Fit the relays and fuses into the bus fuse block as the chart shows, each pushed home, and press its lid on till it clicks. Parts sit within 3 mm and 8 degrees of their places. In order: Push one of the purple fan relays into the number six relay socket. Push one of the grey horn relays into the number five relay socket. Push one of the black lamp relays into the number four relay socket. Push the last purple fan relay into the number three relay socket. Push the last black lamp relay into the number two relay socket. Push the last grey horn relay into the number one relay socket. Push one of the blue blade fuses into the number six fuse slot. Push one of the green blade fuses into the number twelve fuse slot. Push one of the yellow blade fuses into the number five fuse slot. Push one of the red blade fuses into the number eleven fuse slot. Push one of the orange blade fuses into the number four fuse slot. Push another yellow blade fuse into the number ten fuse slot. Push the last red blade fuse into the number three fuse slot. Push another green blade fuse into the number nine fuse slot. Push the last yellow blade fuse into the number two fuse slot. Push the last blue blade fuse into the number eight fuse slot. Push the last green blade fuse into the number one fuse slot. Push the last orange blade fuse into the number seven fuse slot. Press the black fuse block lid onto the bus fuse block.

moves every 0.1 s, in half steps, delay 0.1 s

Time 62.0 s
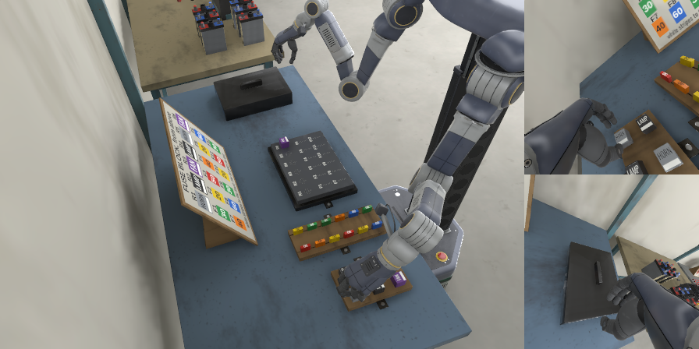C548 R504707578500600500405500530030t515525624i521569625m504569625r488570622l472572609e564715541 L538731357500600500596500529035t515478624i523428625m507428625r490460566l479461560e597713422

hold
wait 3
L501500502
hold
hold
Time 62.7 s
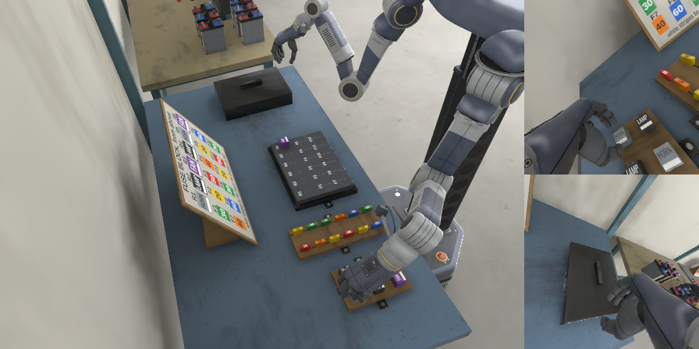C548 R504707578500600500405500530030t515525624i521569625m504569625r488570622l472572609e564715541 L538731357500600500596500529035t515478624i523428625m507428625r490460566l479461560e597713422

hold
L501518502
L503532503502498501500t500496500i500504500m500505500
L504534501t500495500
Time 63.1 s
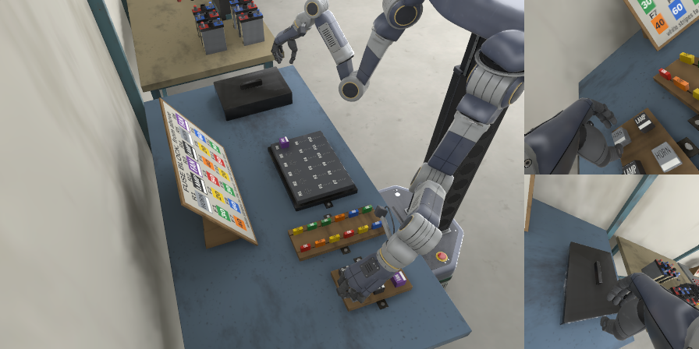C548 R504707578500600500405500530030t515525624i521569625m504569625r488570622l472572609e564715541 L538734358500600500596500530034t515478624i523429625m507429625r490460566l479461560e598714423

L502528501i500505500m500505500
L502518501t500496500i500505500m500506500
Lt500501500i500505500
L502504501t501497499i500501499m499502499
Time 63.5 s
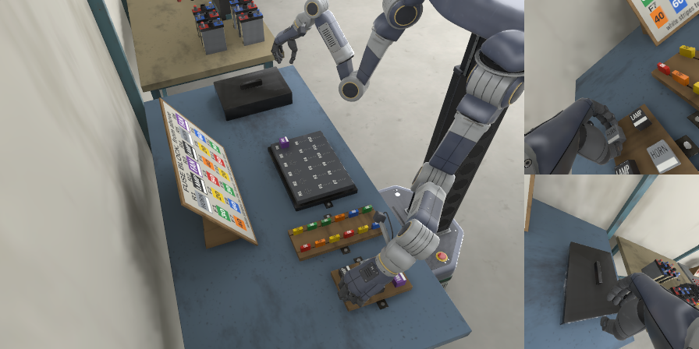C548 R504707578500600500405500530030t515525624i521569625m504569625r488570622l472572609e564715541 L538738358500600500595500530025t515475625i524434626m507435626r490460566l479461560e599715424

Lt501487497i499504499m499504498r500500498l500500498
Lt502478494i499506498m499507497r500500497l501500497
Lt502477493i499508497m500508496r500500497
Li499510497m500510496r500500497l501499497
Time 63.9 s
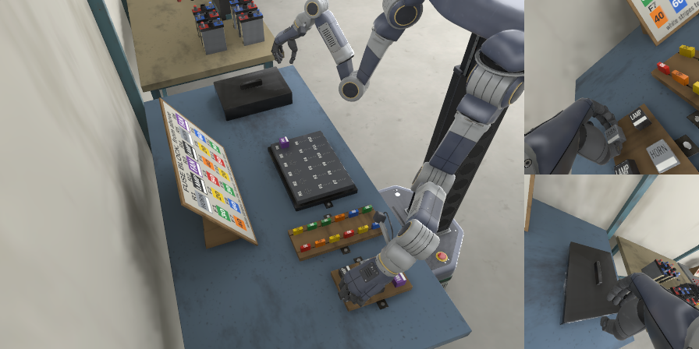C548 R504707578500600500405500530030t515525624i521569625m504569625r488570622l472572609e564715541 L538738358500600500595500530023t515472624i523434625m506434625r490460563l479461557e599715424

Lr500500497
Lr500500497l501500498
Lr500500497l500500498
L502490501
L502470501r500499497l500500498
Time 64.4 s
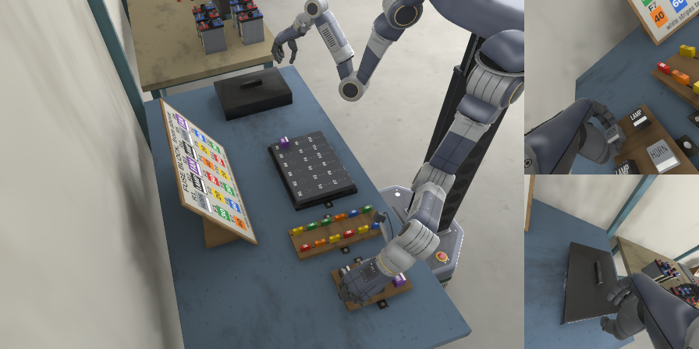C548 R504707578500600500405500530030t515525624i521569625m504569625r488570622l472572609e564715541 L538738358500600501595500530023t515472624i523434625m507434625r490460560l479460554e599715424

L498446508
L496428522l500499498
L488438549
L479468577r499499499
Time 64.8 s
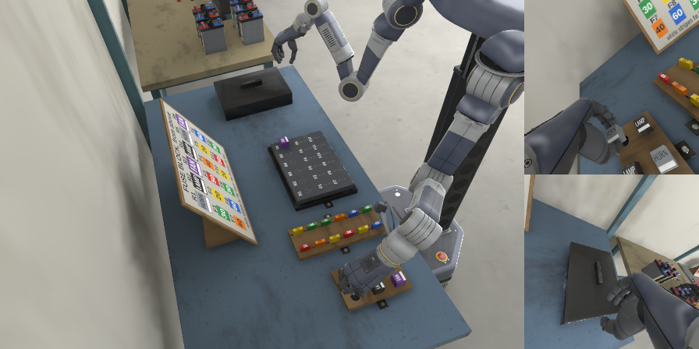C548 R504707578500600500405500530030t515525624i521569625m504569625r488570622l472572609e564715541 L537725361500600500595500530023t515472624i524434625m507434625r490459557l479460552e596713423

L475494597
L474500601r500499499l500499499
L472500600
L473502598499502502500
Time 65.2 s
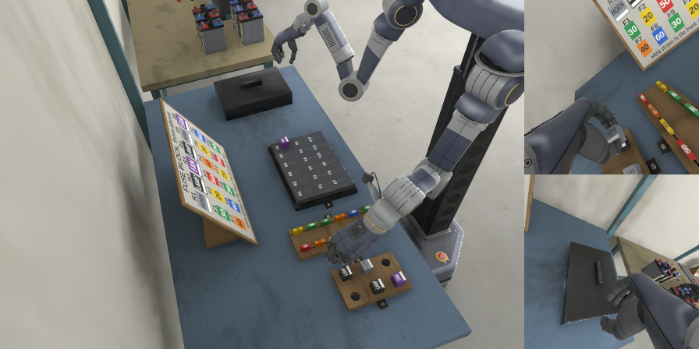C548 R504707578500600500405500530030t515525624i521569625m504569625r488570622l472572609e564715541 L531723382500600500595500530023t515472624i524434625m507434625r490458556l478459551e601717432

L475502599r499499499
L474500601
L472500600
L473502598
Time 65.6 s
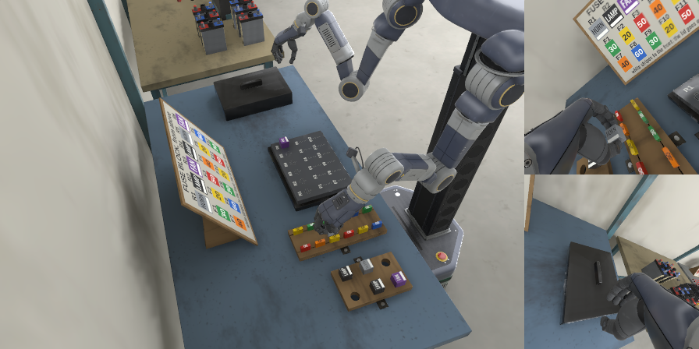C548 R504707578500600500405500530030t515525624i521569625m504569625r488570622l472572609e564715541 L525723404499600500596501529023t515472624i524434625m507434625r490458556l478458551e605719438

L473502598
L475500599
L474500601
L474500601
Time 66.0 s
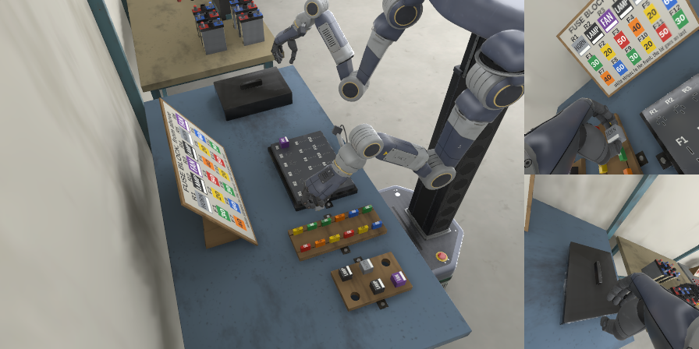C548 R504707578500600500405500530030t515525624i521569625m504569625r488570622l472572609e564715541 L519723425499600500596501529023t515472624i524434625m507434625r489457556l478458551e605719441

L473502598
L473502598
L475500599502502501500
L475500599
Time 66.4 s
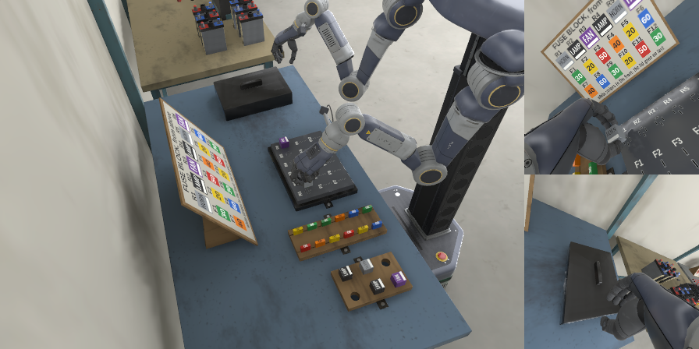C548 R504707578500600500405500530030t515525624i521569625m504569625r488570622l472572609e564715541 L512723447499600500596501529023t515472624i524434625m507434625r489457556l478458551e599717444

L475500599
L474500601
L473502598
L474504596
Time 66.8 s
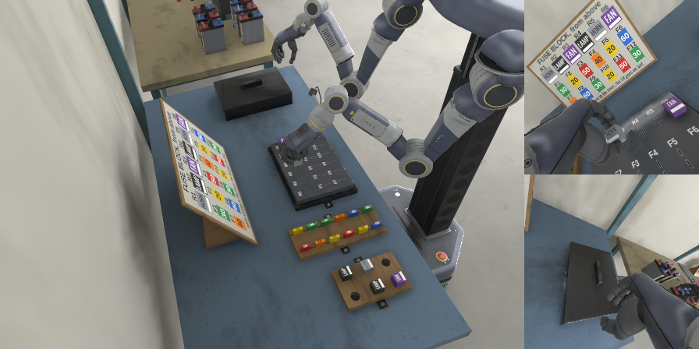C548 R504707578500600500405500530030t515525624i521569625m504569625r488570622l472572609e564715541 L506723469499600500596501529023t515472624i524434625m507434625r489457556l478458551e591713450

L481512580
L490526549
L496528522
L500516506
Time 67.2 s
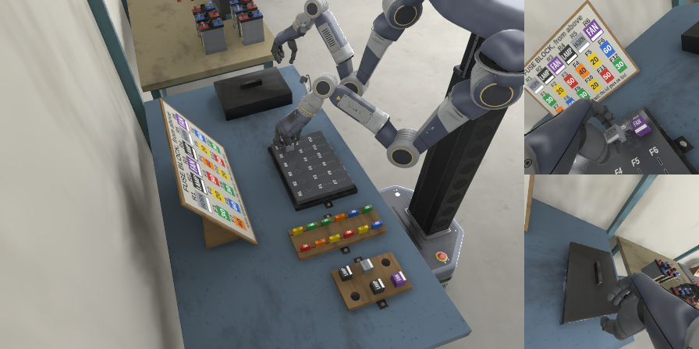C548 R504707578500600500405500530030t515525624i521569625m504569625r488570622l472572609e564715541 L502727484500600500596500529023t515472624i524434625m507434625r489457556l478458551e588711455

Lt501480494r500499500
L502500499499500502500
L502500499
hold
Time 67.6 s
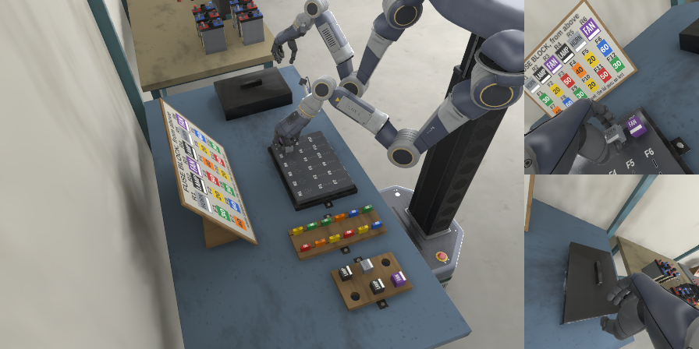C548 R504707578500600500405500530030t515525624i521569625m504569625r488570622l472572609e564715541 L501728484499600500596501529023t514472624i523434625m507434625r490457556l478458551e588711454

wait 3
L503502497
hold
L502500499
hold
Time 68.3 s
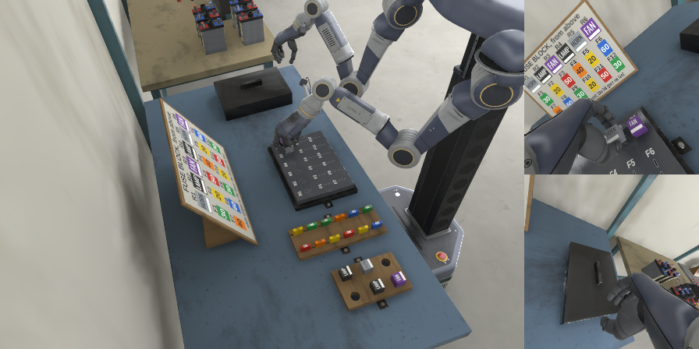C548 R504707578500600500405500530030t515525624i521569625m504569625r488570622l472572609e564715541 L502728484499600500596501529023t514472624i523435625m507434625r490457556l478458551e588711454

hold
L502504501
L502510501
L504512501
L504510501
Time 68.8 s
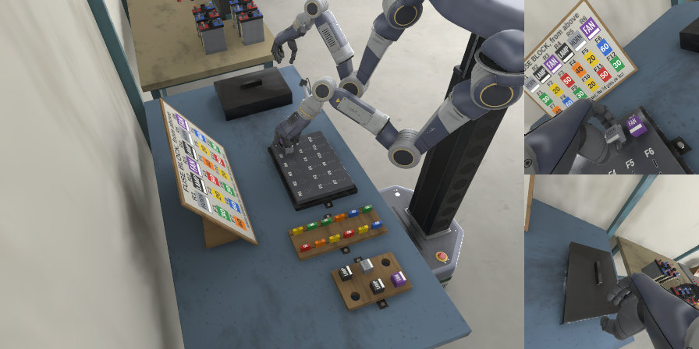C548 R504707578500600500405500530030t515525624i521569625m504569625r488570622l472572609e564715541 L502729484499600500596501529023t514472624i523435625m507434625r490457556l478458551e589711454

L502510501
L501512498
L502508499
hold
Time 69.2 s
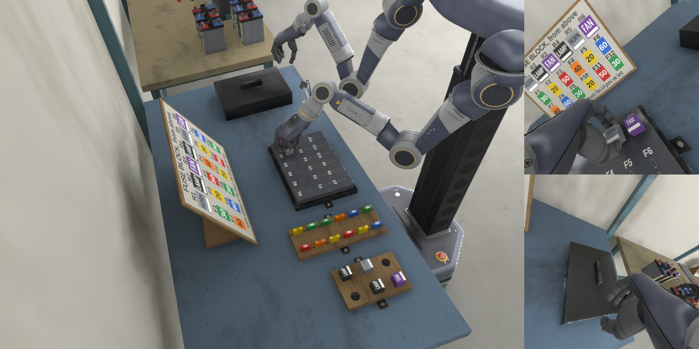C548 R504707578500600500405500530030t515525624i521569625m504569625r488570622l472572609e564715541 L502731484498600500596502529023t514472624i523435625m507434625r490457556l478458551e589712454

hold
L502514499501498498500
L502522499
L502524499501500498500
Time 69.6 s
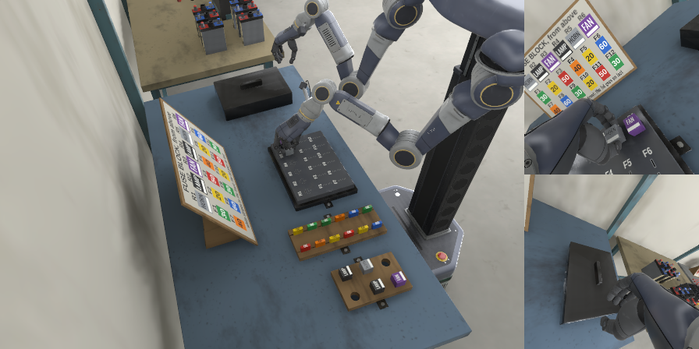C548 R504707578500600500405500530030t515525624i521569625m504569625r488570622l472572609e564715541 L501732484498600500596501530023t514472624i523435625m507435625r490457556l478458551e590712454

L502526499
L502526499
hold
hold
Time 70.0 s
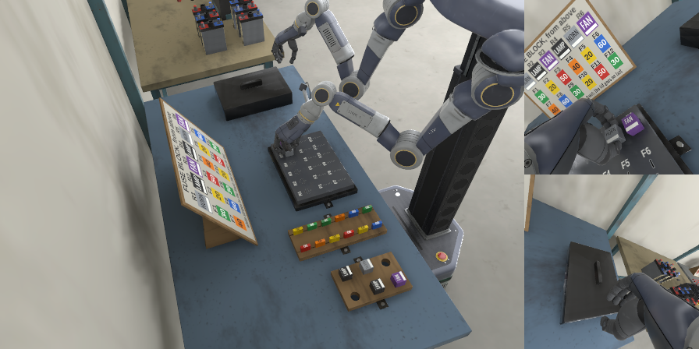C548 R505707578500600500405500530030t515525624i521569625m504569625r488570622l472572609e564715541 L501733484498600500596501529022t514472624i523435625m507435624r490457556l478458551e590712454

hold
L502510501t501489498i499505499m500505499
L502500501t500501500i500501500m500501500
L502496501t500501500i500499500m500499500
L502490501t500502500i500497500m500497500
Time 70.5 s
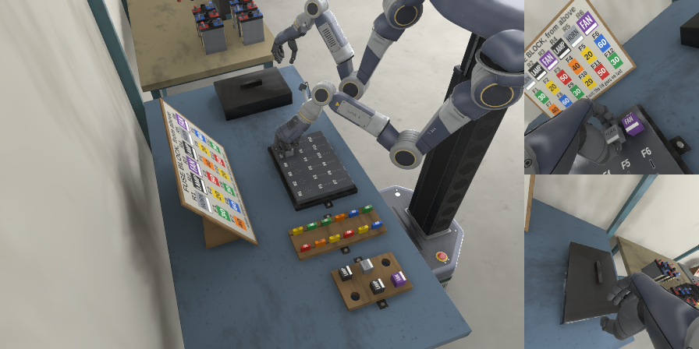C548 R504707578500600500405500530030t515525624i521569625m504569625r488570622l472572609e564715541 L501732484499600500596500529025t514474624i523434625m507434625r490457556l478458551e589712454

L505468497t500503500i500496500m500496500
L506452485
L515462450t500503500i500498500m500498500r500501501l500501501
L525480416t501502500i500498500m500498500r500501502
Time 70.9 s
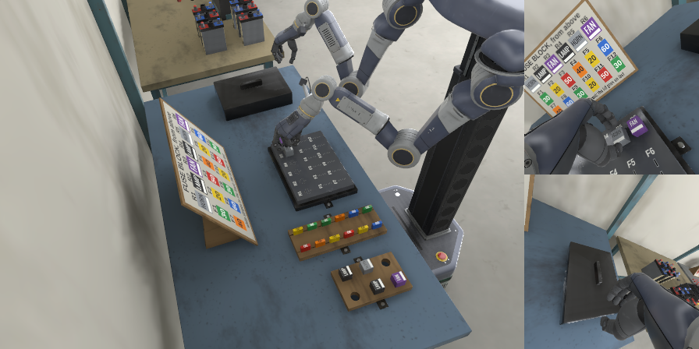C548 R504707578500600500405500530030t515525624i521569625m504569625r488570622l472572609e564715541 L502725482499600500596501529032t514477624i523430625m507430625r490457556l478458551e589711453

L529494400r500502506l500501504
L530500398r500501504
L530502398i500499500r500503504l501501506
L530502398r500501505
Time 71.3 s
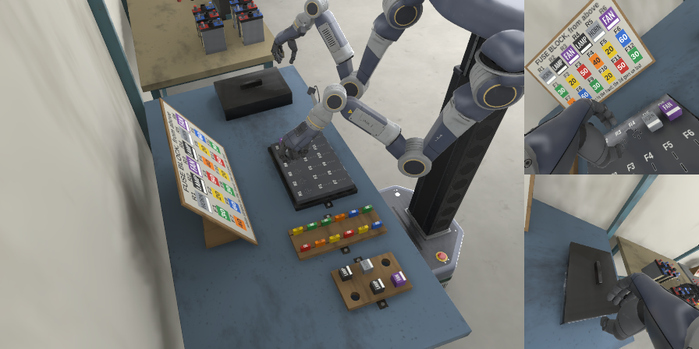C548 R504707578500600500405500530030t515525624i521569625m504569625r488570622l472572609e564715541 L508724460499600501596501529035t515478624i523429625m507428625r490459561l478460554e597716446

L530502398l501501504
L529502400r500499503
L529502400
L530502398
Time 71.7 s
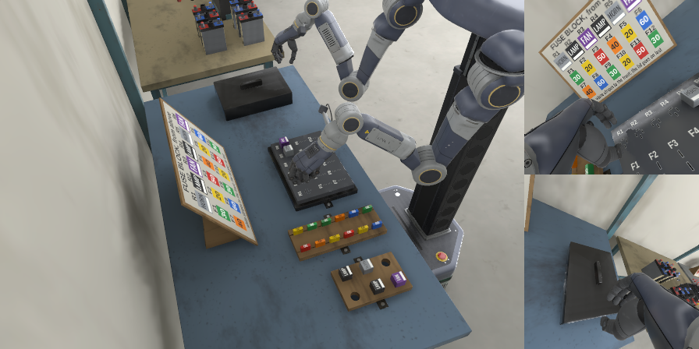C548 R504707578500600500405500530030t515525624i521569625m504569625r488570622l472572609e564715541 L515724438499600501596500529035t515478624i523428625m507428625r490460565l479461559e604719441

L530500398
L530500400
L530502400
L531502401498500499500
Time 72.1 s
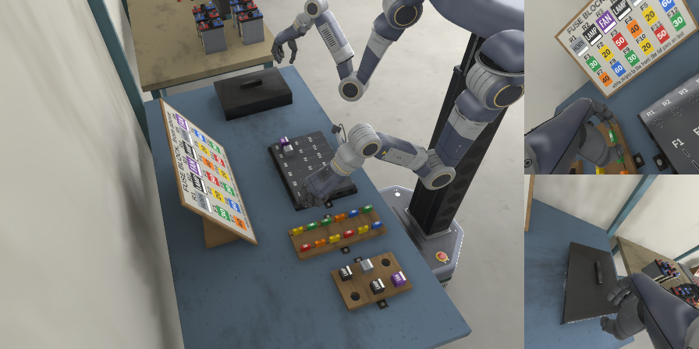C548 R504707578500600500405500530030t515525624i521569625m504569625r488570622l472572609e564715541 L521724416499600501596500529035t515478624i523428625m507428625r490460566l479461559e606719438

L531502401
L530502400
L528502398
L530502398
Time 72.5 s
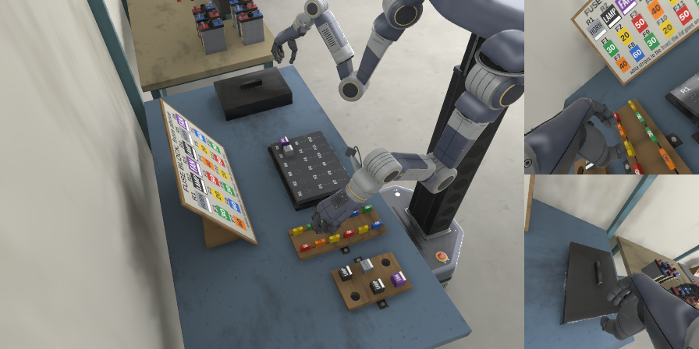C548 R504707578500600500405500530030t515525624i521569625m504569625r488570622l472572609e564715541 L527724394500600500596500529035t515478624i523428625m507428625r490460566l479461559e603718434

L529508402
L526518412e480490477
L520532441
L510540474
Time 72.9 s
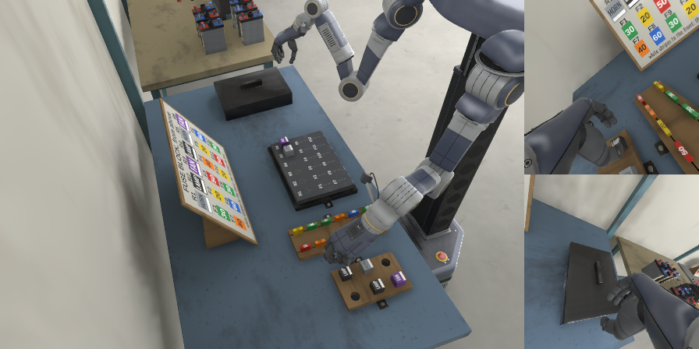C548 R504707578500600500405500530030t515525624i521569625m504569625r488570622l472572609e564715541 L533726374500600500596500529035t515478624i523428625m507428625r490460566l479461559e599716429

L506528493
L502510499
hold
hold
